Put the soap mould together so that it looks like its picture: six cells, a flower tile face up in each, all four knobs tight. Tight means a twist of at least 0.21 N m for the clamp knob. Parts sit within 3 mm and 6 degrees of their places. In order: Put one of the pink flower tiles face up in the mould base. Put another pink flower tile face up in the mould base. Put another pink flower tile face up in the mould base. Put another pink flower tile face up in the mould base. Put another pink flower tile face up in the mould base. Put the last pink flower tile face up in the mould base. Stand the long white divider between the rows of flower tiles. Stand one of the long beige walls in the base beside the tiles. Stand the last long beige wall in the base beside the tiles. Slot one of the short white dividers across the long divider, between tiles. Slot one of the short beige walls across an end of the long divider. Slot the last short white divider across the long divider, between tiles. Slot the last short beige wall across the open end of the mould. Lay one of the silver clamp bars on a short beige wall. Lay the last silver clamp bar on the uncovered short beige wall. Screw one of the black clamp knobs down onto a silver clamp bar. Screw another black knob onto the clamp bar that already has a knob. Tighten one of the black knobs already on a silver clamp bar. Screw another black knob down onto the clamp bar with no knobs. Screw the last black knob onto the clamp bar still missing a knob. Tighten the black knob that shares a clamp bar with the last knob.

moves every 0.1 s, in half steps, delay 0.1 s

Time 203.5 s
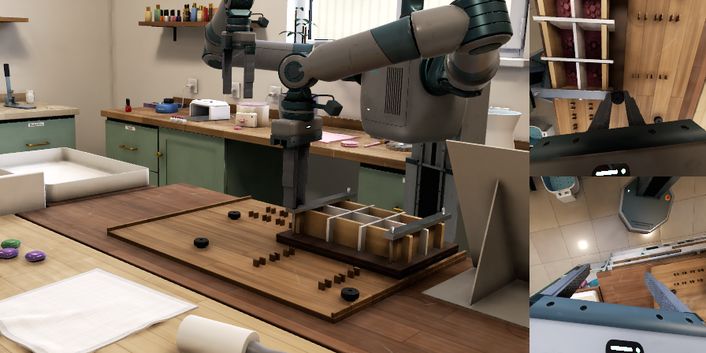C512 R482541706500600500546500411128e466511780 L518583565500600500446500416028e597490546

L502498502500548500500
L502498502500594500500
L502498502500630500500
L502498502500646500500e492516498
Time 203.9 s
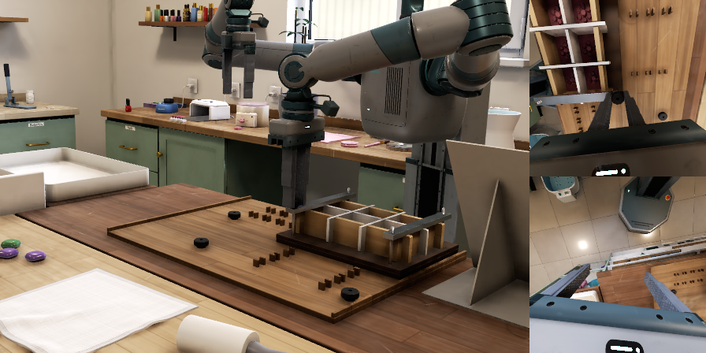C512 R482541706500600500546500411128e466511780 L517583565500600500425500434028e598492546

L502498502500652500500
L502498502498654500500
L502498502498656500500e494512499
L502498502498656500500
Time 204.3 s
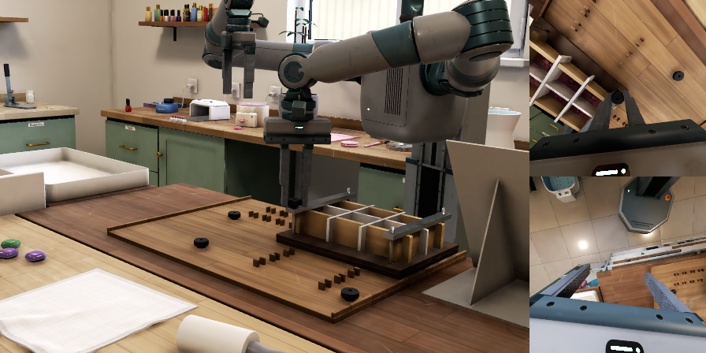C512 R482541706500600500546500411128e466511780 L517583565500600500401500510028e598494545

L502498502500656500500
L502498502500656500500e494512499
L503498503500656500500
L503498503500656500500
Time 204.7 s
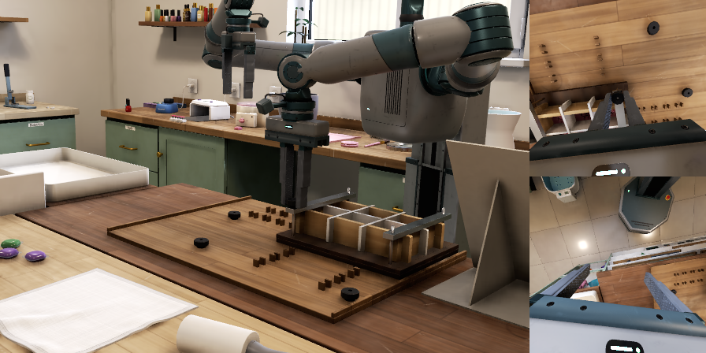C512 R482541706500600500546500411128e466511780 L517583565500600501442500582028e598496545

L503498503500656502500e496512499
L503498503500656502500
L503498503500656502500
L502498502500656500500
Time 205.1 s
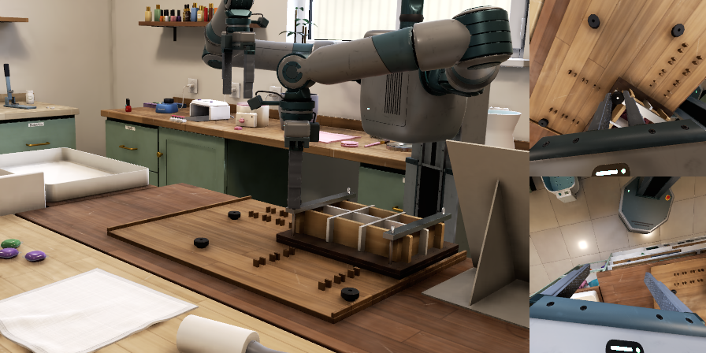C512 R482541706500600500546500411128e466511780 L517583565500600500524500597028e598498544

L502498500500656500500e496510499
L502498500500656500500
L502498500500654500500
L502498500500654500500e496512499
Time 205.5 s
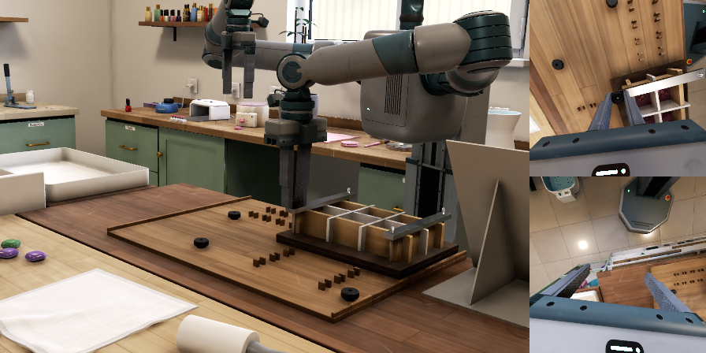C512 R482541706500600500546500411128e466511780 L517583565500600500589500546028e598500544

L502498500502656500500
L502498500502656500500e498506500
L502498500502656500500
L502498500500648500500
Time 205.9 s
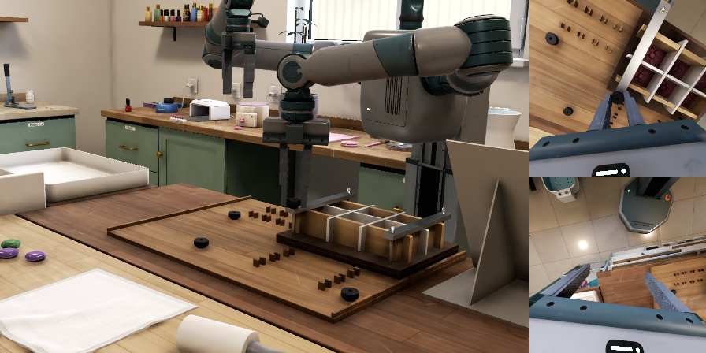C512 R482541706500600500546500411128e466511780 L517583565500600500597500474028e599501544

L502498500500608500500
L502498500502562500500
hold
hold
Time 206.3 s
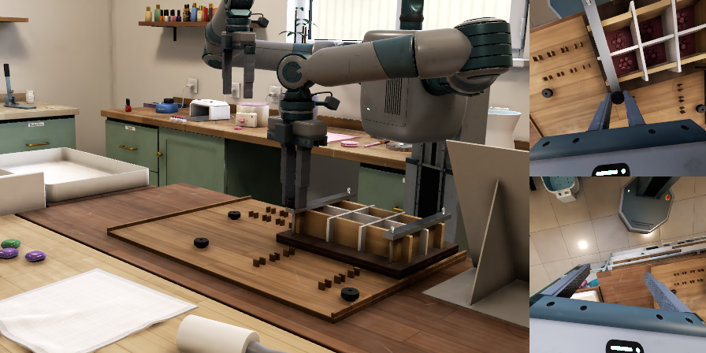C512 R482541706500600500546500411128e466511780 L518583565501600500559499420028e599502544

hold
hold
L502498502502500500514
hold
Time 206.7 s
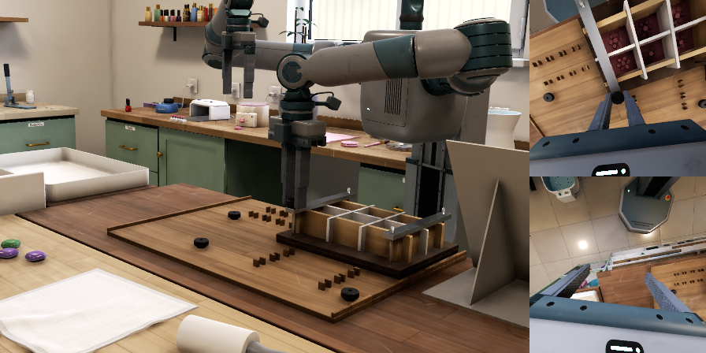C512 R482541706500600500546500411128e466511780 L518583565501600500558499418039e599502544

hold
hold
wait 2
L502490500
L502476500
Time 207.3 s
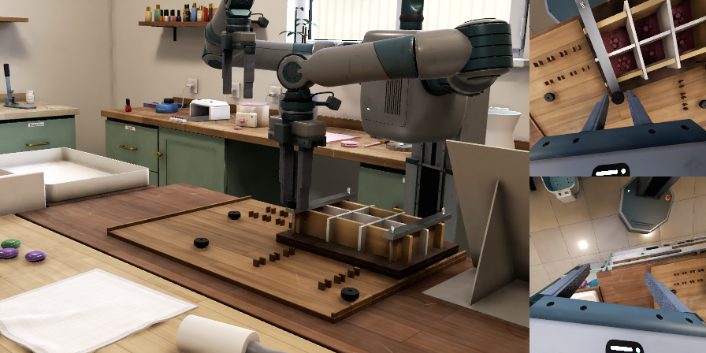C512 R482541706500600500546500411128e466511780 L518583565501600501558500418042e599502544

L500456502e499476504
L499436504
L489430520500492502500
L472434543498478500500
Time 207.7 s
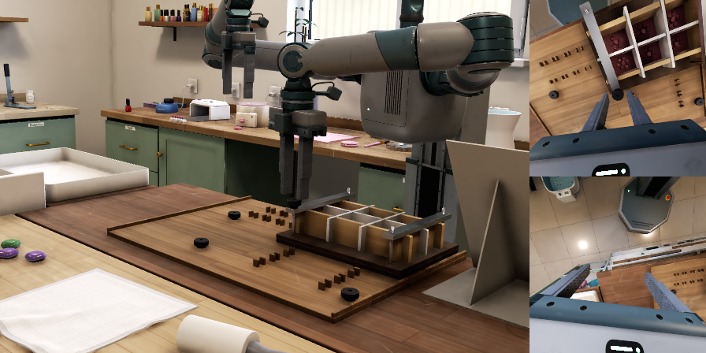C512 R482541706500600500546500411128e466511780 L517577565500600501558500419042e599499544

L451450575498454500500
L428466605500428500500e399464541
L413482626500404500500e380466553
L409494636500390500500e371468564
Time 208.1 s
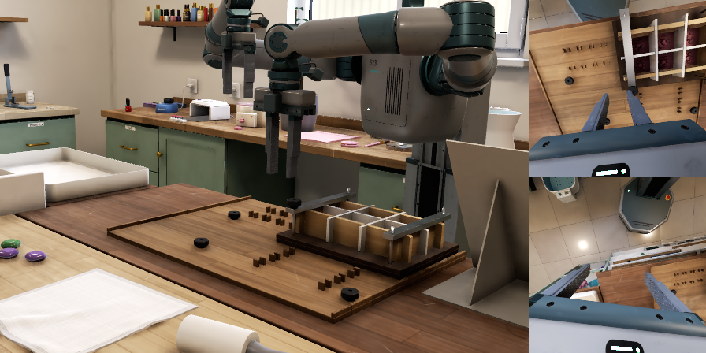C512 R482541706500600500546500411128e466511780 L507569579500600500581500442042e587492549

L409510636500382500500e370478570
L412530632500378500500e373490574
L418560621500384502500
L430594603500396502500
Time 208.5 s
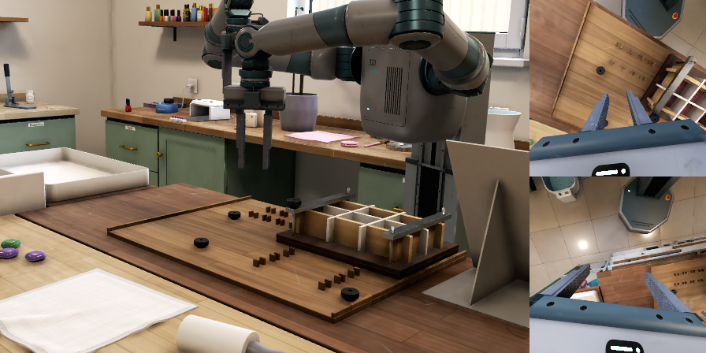C512 R482541706500600500546500411128e466511780 L493572600501600500600499503042e566489561

L448614579500418502500
L466620550502448502500
L483604529
L495578511
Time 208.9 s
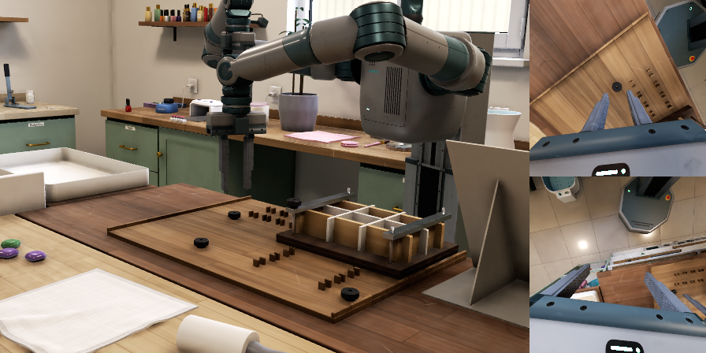C512 R482541706500600500546500411128e466511780 L485590611501600500593499538042e554498568

L501548506
L502526500
L502512500
hold
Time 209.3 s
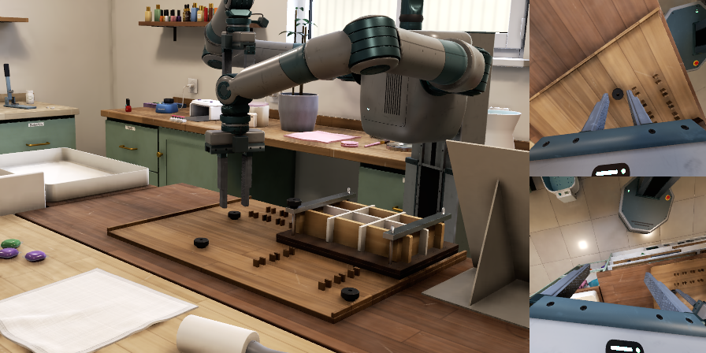C512 R482541706500600500546500411128e466511780 L485597611500600500592500539042e553502568

hold
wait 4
L504500499
hold
hold
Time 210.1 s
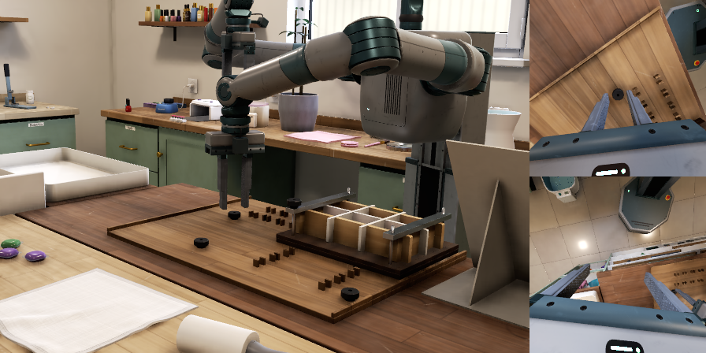C512 R482541706500600500546500411128e466511780 L485597611500600500592500538042e553502568

hold
L504506499
L504516499e493508505
L504524499
L502528498
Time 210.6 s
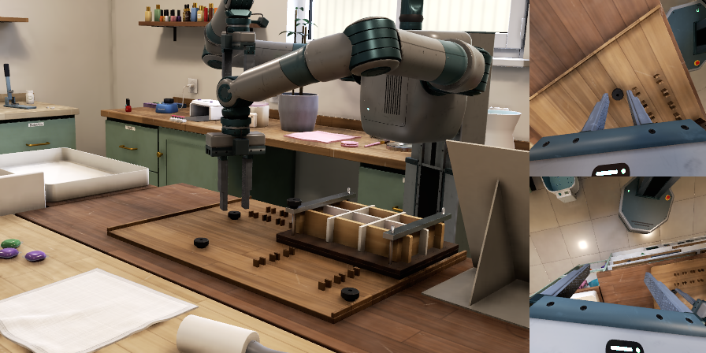C512 R482541706500600500546500411128e466511780 L486599611500600500592500538042e553503568

L502524498
L502518500
hold
hold
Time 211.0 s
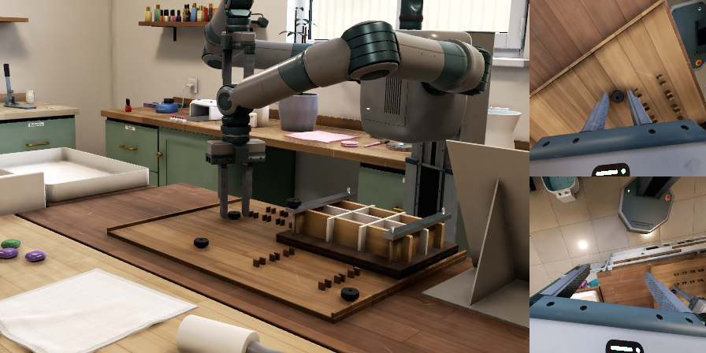C512 R482541706500600500546500411128e466511780 L486603611500600500592500538042e553505568

hold
hold
L502498500500500500460
L502498500500500500460
L502498500500500500460
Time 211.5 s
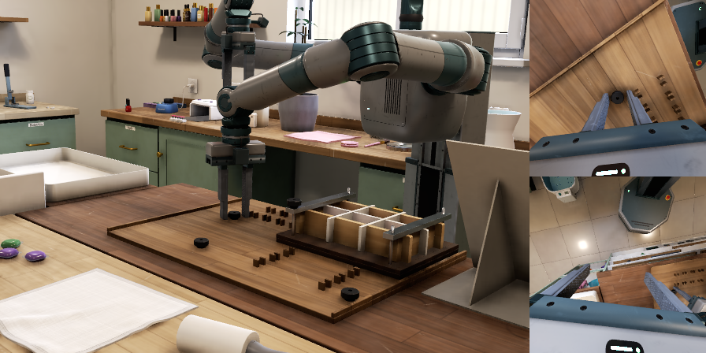C512 R482541706500600500546500411128e466511780 L486603611500600500592500539029e553505568

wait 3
L502492498
L502484498
L504466499
L508444500
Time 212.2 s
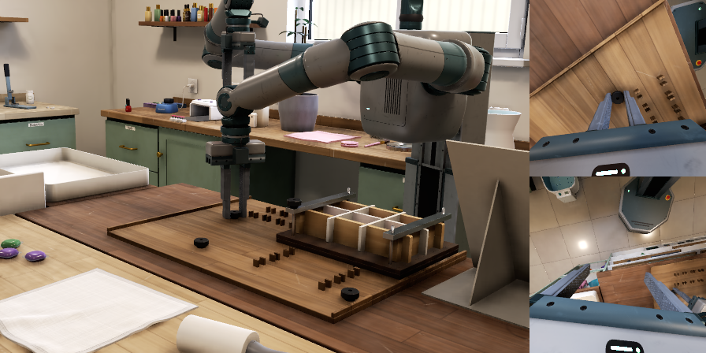C512 R482541706500600500546500411128e466511780 L486602611500600500592500538029e553504568

L518418500500484500500
L535392498500456500500
L553384493498420500500e547420482
L569392493500390500500e556418480
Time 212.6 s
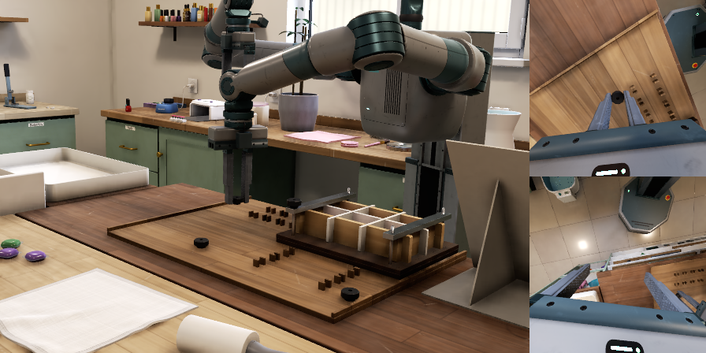C512 R482541706500600500546500411128e466511780 L487592611500600500589500545029e556498566

L582414491500370498500e562422479
L588436491500360498500e564434477
L592454490500356498500e567444476
L593468488500356498500e566452478
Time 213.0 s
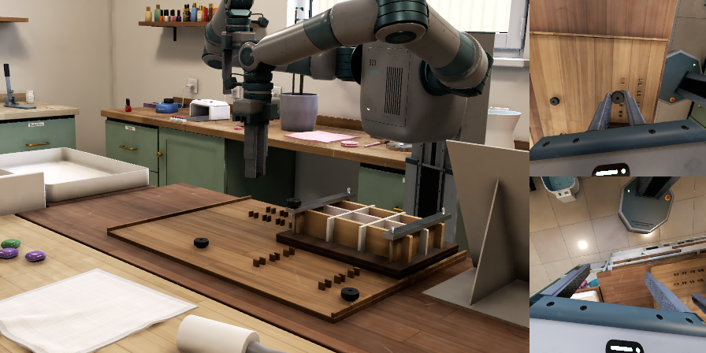C512 R482541706500600500546500411128e466511780 L500576609500600500535500593029e569483562

L592478490500356498500e566458478
L592488490500356500500e564462481
L592492490500354500500e564466481
L594498490500354500500e565470482
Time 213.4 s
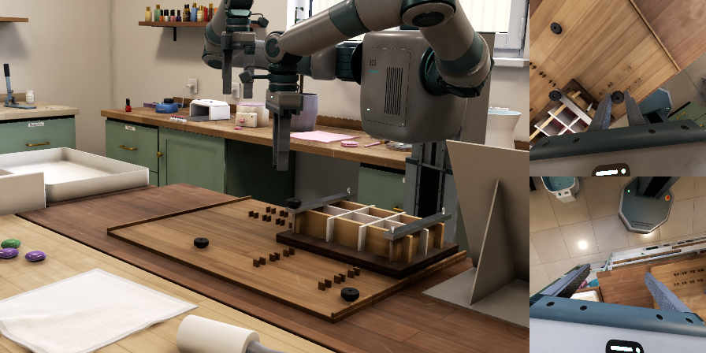C512 R482541706500600500546500411128e466511780 L515572607500600500459500591029e580476558

L598500491500354498500e567472482
L603502490500354498500e571476483
L605504488500360498500e576500472
L607508489500370498500e581532458
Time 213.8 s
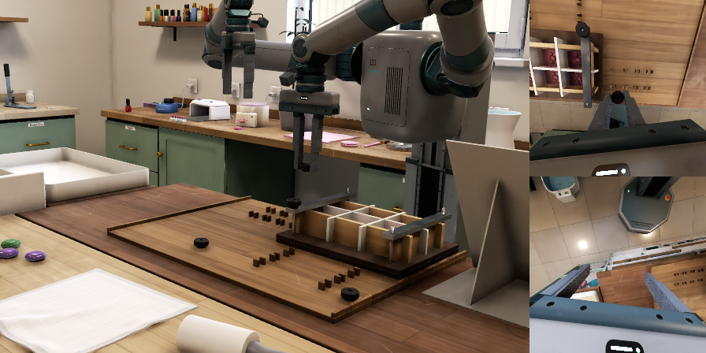C512 R482541706500600500546500411128e466511780 L530573606500600500406500534029e592472555

L596512490500390498500e575552455
L580514491500418498500e561548464
L557516494500446498500
L538514496500470500500
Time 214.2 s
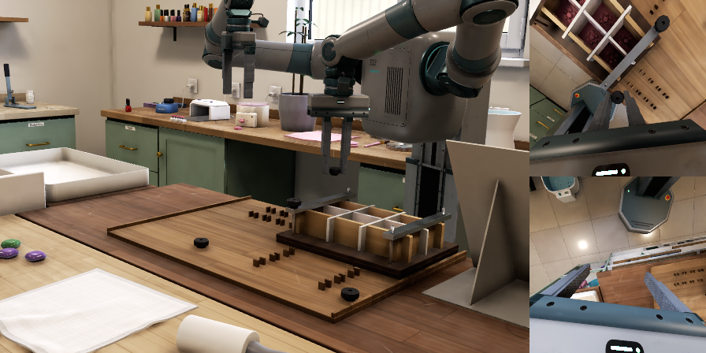C512 R483541706500600500546500411128e466511780 L544575604500600500403500477029e603479548

L525512499500484500500
L514510501
L510508502
L506506501
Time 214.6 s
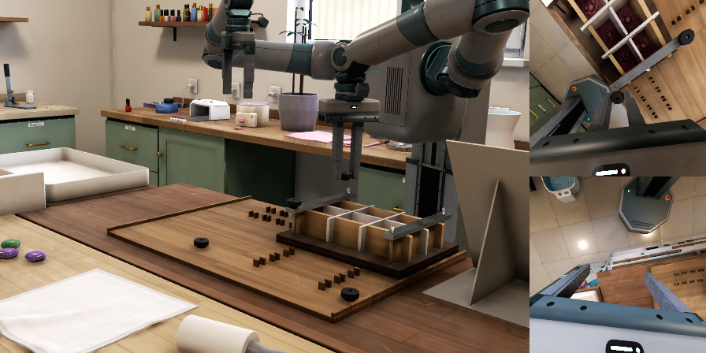C512 R482541706500600500546500411128e466511780 L548577603500600500405500467029e605480547

L504504501
hold
hold
hold
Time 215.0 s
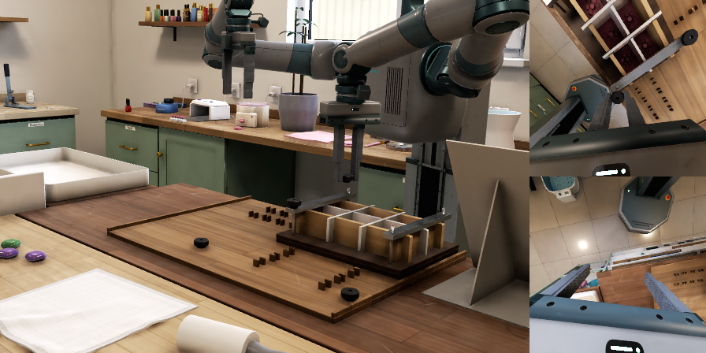C512 R482541706500600500546500411128e466511780 L548578603500600500406500467029e606481547

hold
hold
hold
hold
L502500502
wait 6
L504500493498492500500
L506502483498484500500
L509506477498476500500
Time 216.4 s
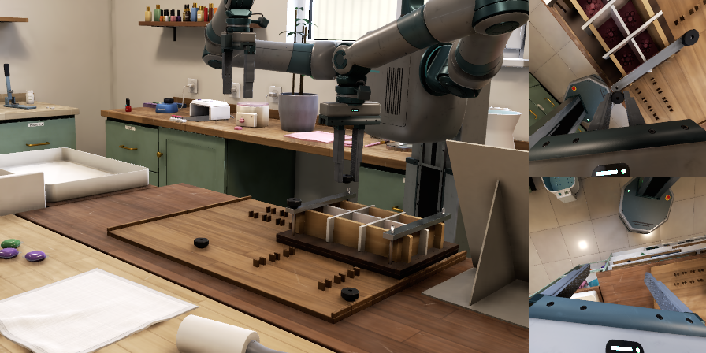C512 R482541706500600500546500411128e466511780 L549578603500600500407500464029e606481547

L509506479500474500500e519520490
L507508487e513526488
L503508495500490500500e505532489
L502510498e497524493
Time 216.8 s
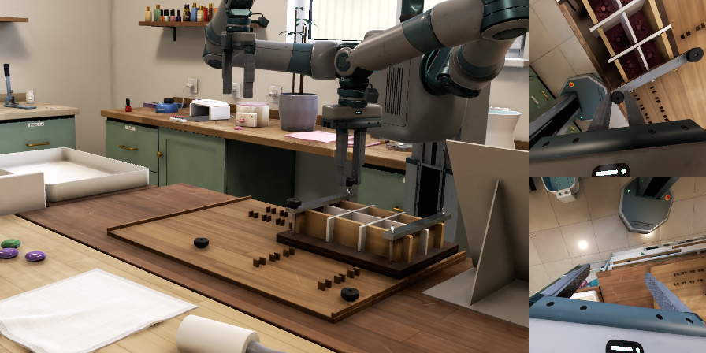C512 R482541706500600500546500411128e466511780 L550579600500600500411500454029e608483546

L500512500
L502512500
L502512500500506502500
L502508502500546502500
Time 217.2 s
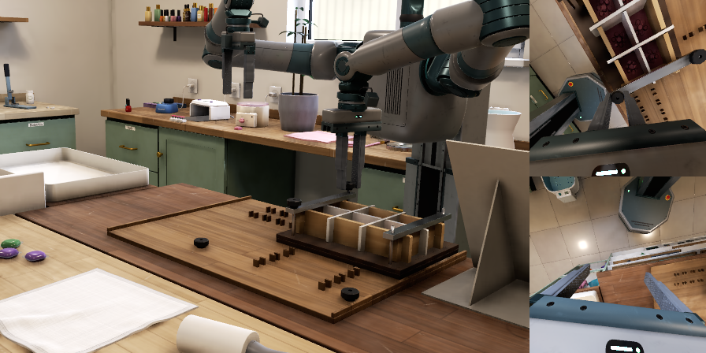C512 R482541706500600500546500411128e466511780 L549581600500600500411500454029e608487545

L502504502500592500500e494508499
L502500502500628500500
L502500502500644500500e496502501
L502500502500650500500
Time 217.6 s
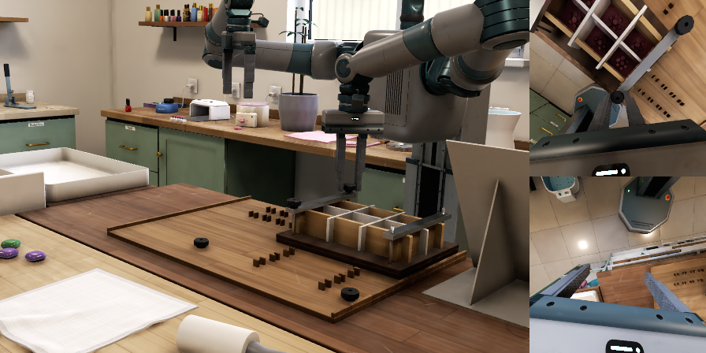C512 R482541706500600500546500411128e466511780 L550582600500600500400500509029e608488544

L502500502500652500500
L502500502500654500500e496504501
L502500502500654500500
L502500502498654500500
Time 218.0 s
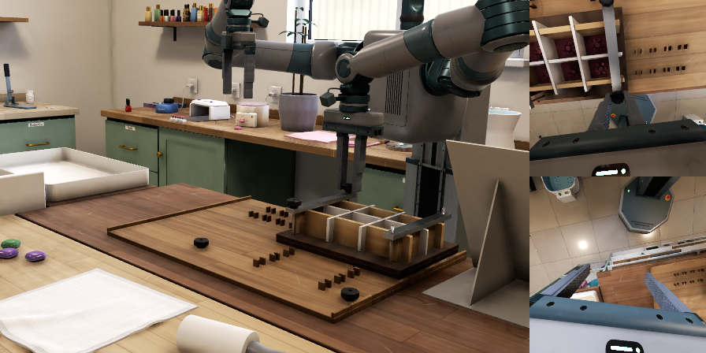C512 R482541706500600500546500411128e466511780 L550582600500600500432500573029e609489544

L502500502498654500500e494508499
L502500502498654500500
L502500502498654498500e492500500
L502500502498652498500
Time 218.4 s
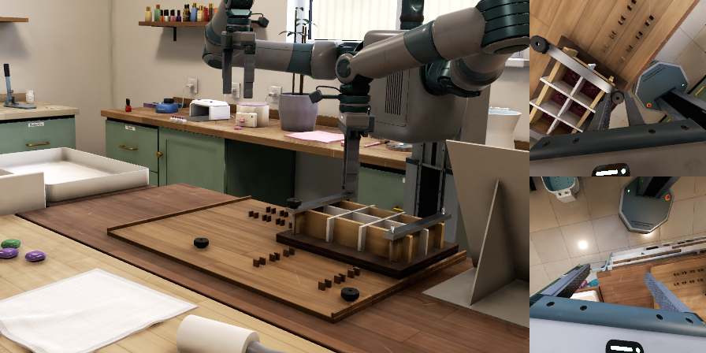C512 R482541706500600500546500411128e466511780 L550582599500600500519500598029e609490544

L502500502500652500500
L502500502500652500500e496504501
L502500502500654500500
L502500502500654500500
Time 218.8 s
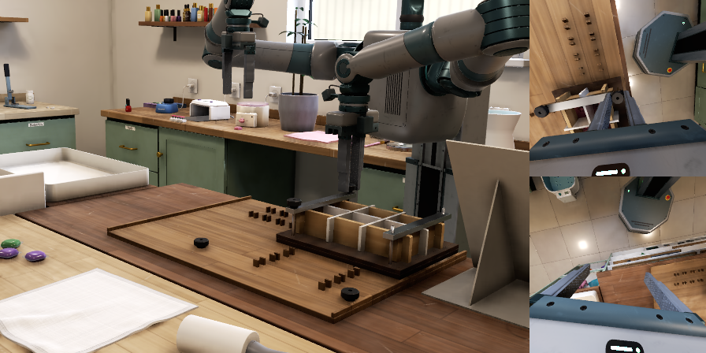C512 R482541706500600500546500411128e466511780 L550582599500600500585500552029e609491544

L502500502500654500500e496504501
L502500502500654500500
L502500502500654498500
L502500502500654498500e494506499
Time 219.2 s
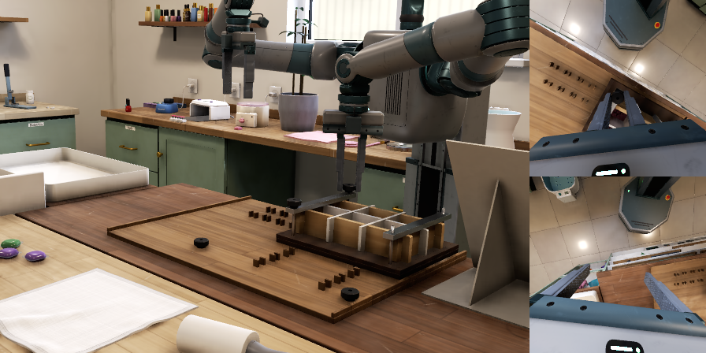C512 R482541706500600500546500411128e466511780 L550582599500600500598500481029e609491544

L502500502500654498500
L502500502500654500500e493500503
L502500502500652500500
L502500502498652500500
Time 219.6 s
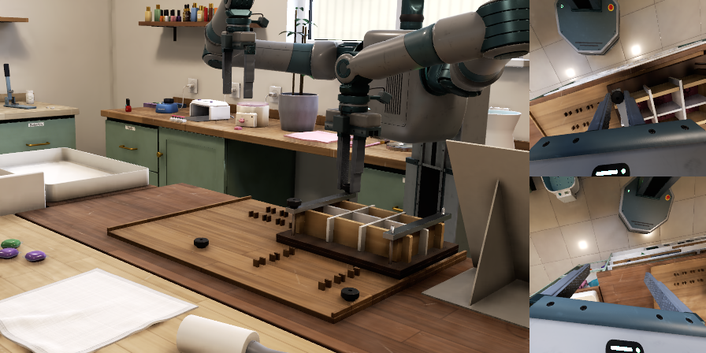C512 R482541706500600500546500411128e466511780 L550582599500600500542500409029e609492543

L502500502498652500500e491502502
L502500502498654500500
L502500502498646500500
L502500502498608500500
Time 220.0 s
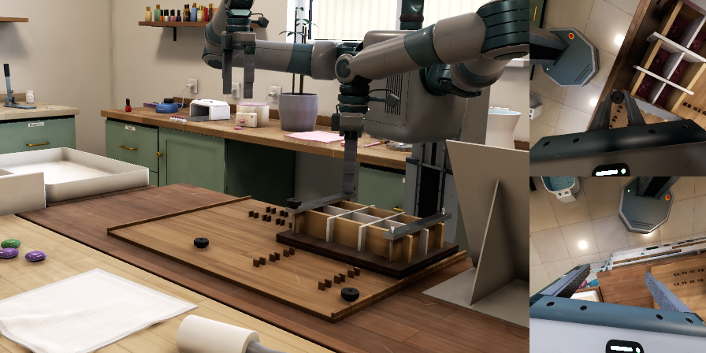C512 R482541706500600500546500411128e466511780 L550582600500600500462500408029e609493543

hold
hold
hold
hold
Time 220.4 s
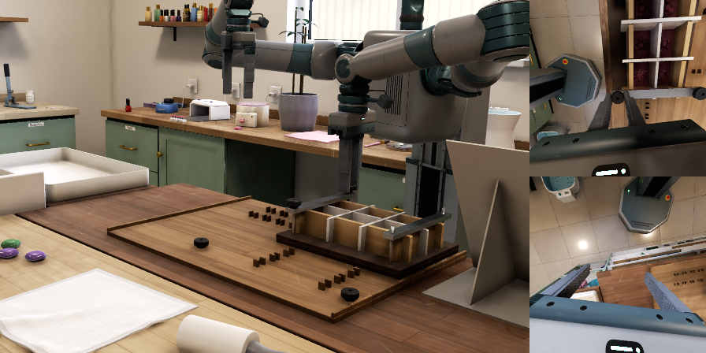C512 R482541706500600500546500411128e466511780 L550582600500600500439500421029e609494543

hold
L502500500500500500514
L502500500500500500507
hold
hold
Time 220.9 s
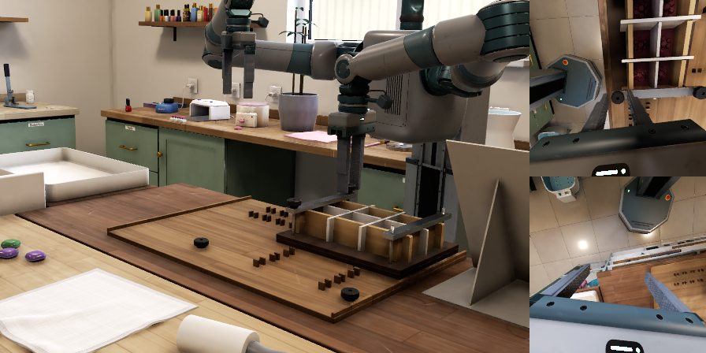C512 R482541706500600500546500411128e466511780 L550583600500600500438500421035e609494543

hold
hold
L502498502498474500500e491492502
L502498502498430500500
L502498502500388500500e493490505
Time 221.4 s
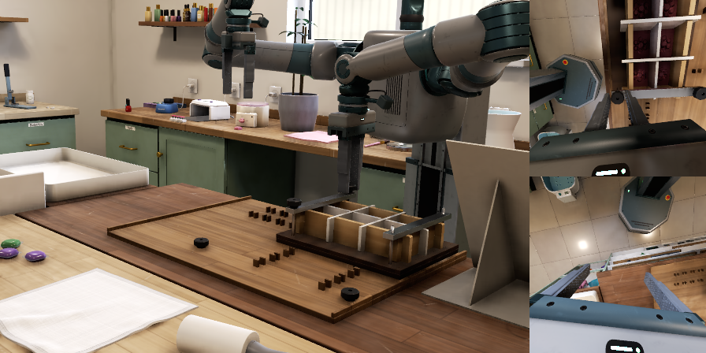C512 R482541706500600500546500411128e466511780 L550583600500600500443500418036e609493543

L502500502500362500500
L502498500500350502500
L502498500500348502500e498496502
L502498500500346502500
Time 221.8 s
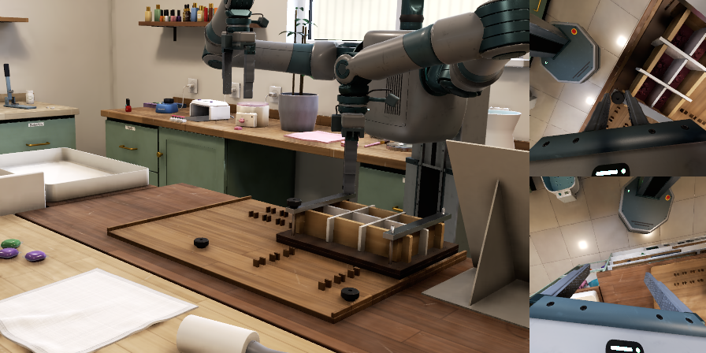C512 R482541706500600500546500411128e466511780 L550583600500600500512499401036e609493543

L502498502500346500500e496494501
L502498502500346500500
L500498502500346500500e496492501
L500498500500346502500
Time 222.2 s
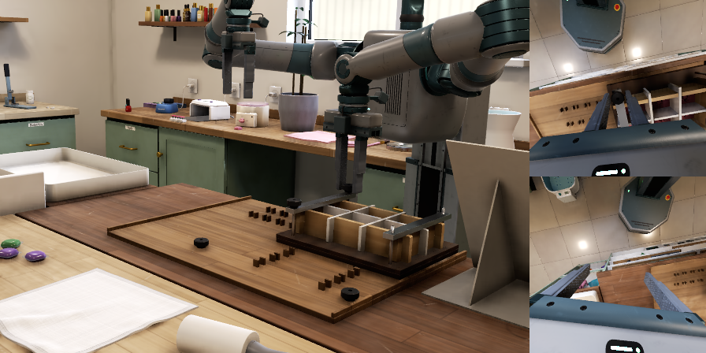C512 R482541706500600500546500411128e466511780 L550583600500600500576499435036e608492543

L502498500500346502500e497492503
L502500500500346502500
L502500502500346500500
L502500502500346500500e496494501
